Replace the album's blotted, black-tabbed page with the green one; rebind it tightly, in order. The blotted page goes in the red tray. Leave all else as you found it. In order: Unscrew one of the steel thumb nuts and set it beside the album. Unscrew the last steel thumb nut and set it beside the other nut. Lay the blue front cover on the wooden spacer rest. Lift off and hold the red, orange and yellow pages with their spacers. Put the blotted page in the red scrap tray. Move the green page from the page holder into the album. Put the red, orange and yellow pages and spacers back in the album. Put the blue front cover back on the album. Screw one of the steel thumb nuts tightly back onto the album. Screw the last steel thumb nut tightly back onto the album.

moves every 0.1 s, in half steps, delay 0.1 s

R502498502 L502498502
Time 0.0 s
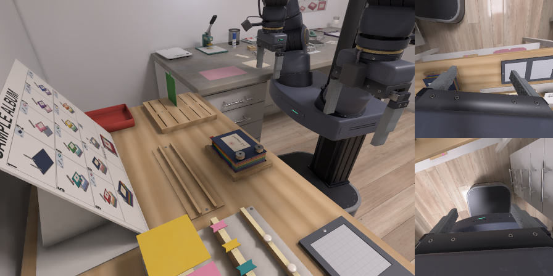C534 R548570454500600500472500596110e562480524 L565561348500600500528500404110e621482399

B505501504
B516505513
B531510525
R496502498 B543514535
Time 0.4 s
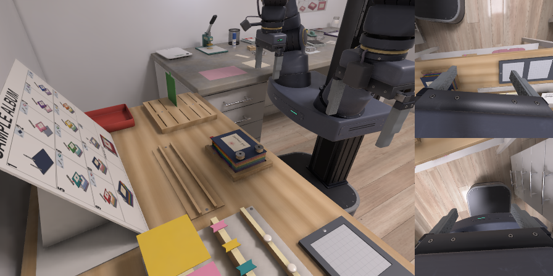C534 R546570450500600500469500595110e559480522 L565561344500600500531500405110e620482397

B550516542
B552517543
B548516540
B537512531
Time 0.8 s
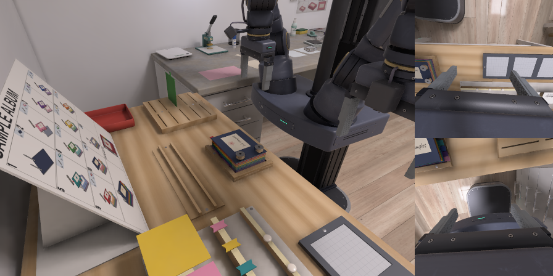C534 R531571427500600500458500591110e537480502 L564561325500600500542500409110e613482385

B525508521
B511503509
hold
hold
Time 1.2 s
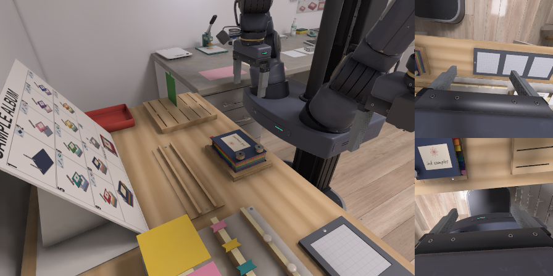C534 R527571418500600500453500588110e527480490 L565561317500600500547500412110e610482379

hold
hold
hold
hold
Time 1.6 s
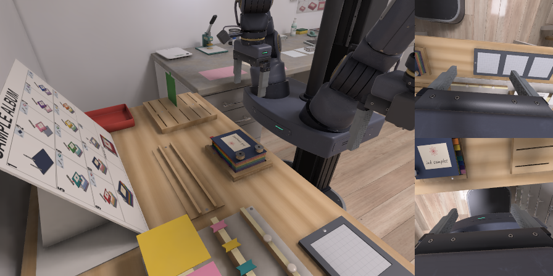C534 R527571418500600500453500589110e527480490 L565561317500600500546500411110e609482378

R500498504 L500498504500504500474
R496498512 L496500508500522500500
R490498522 L490502514500544500500
R481494540 L482506526500572500500
R471490558 L475510538500592500500
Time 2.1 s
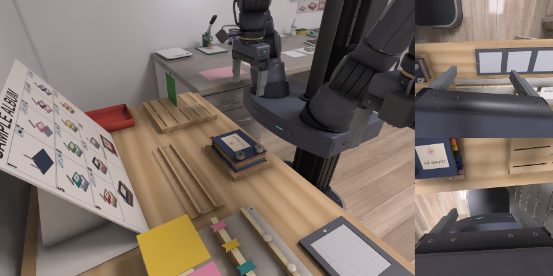C534 R526570420500600500453500588110e527480492 L564562319500600501531500405110e609482378

R463490575 L465514552498602500500
R459488581 L459516561498602500500
R455488587 L455518565500606500500
R457488585 L455518565502606500500
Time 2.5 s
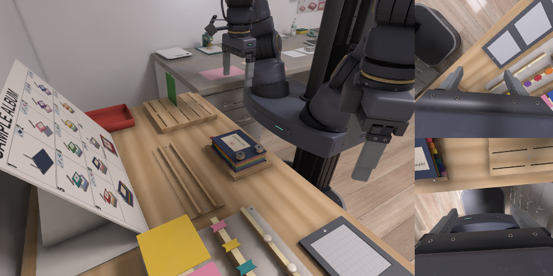C534 R518568435500600500453500589110e530479506 L556565329500600500460500409084e610481380

R461490579 L453518565502604502500
R467492566 L455518563500602502500
R477494548 L455520565500606500500
R486494528 L455518565500606500500
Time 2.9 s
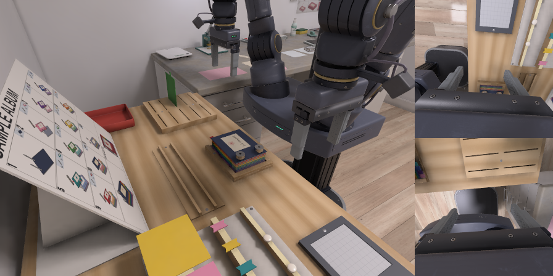C534 R510566451500600500453500589110e536479519 L546569342500600500407500464084e609481379

R494496514 L453520565500604502500
L455520565500604502500
L457518565500604500500
L457516561500602500500
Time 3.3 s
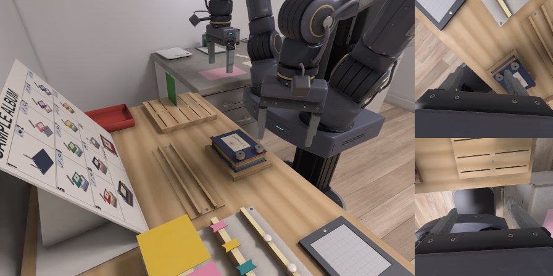C534 R508566455500600500453500589110e538480522 L536574356500600500409500541084e604482376

L461516555502604500500
L471512542502598500500
L482506526500574502500
L490504516500548502500e494508486
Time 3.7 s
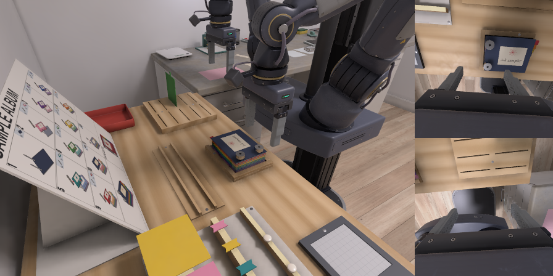C534 R508566455500600500453500589110e538480522 L527577367501600500463500593084e597484372

L496502510500532500500e500518468
L498500504500518500500e502516472
hold
hold
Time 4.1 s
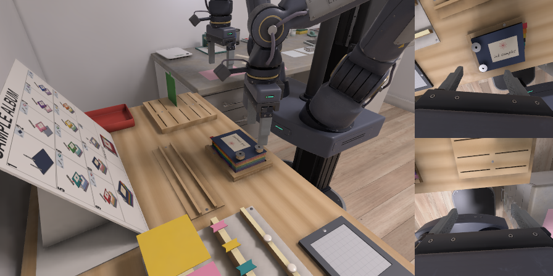C534 R508566455500600500453500589110e538480522 L526578369500600500490500599084e597487367

L502500502500500500500
L502500502500500500460
L504510502500500500460
L508522502500500500460
L512540502
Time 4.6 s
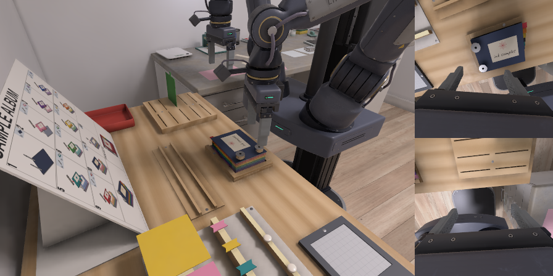C534 R508566455500600500453500589110e538480522 L526579370500600500490500600084e596487367

L514548502500500500460
L512544502
L506530502
L504522502
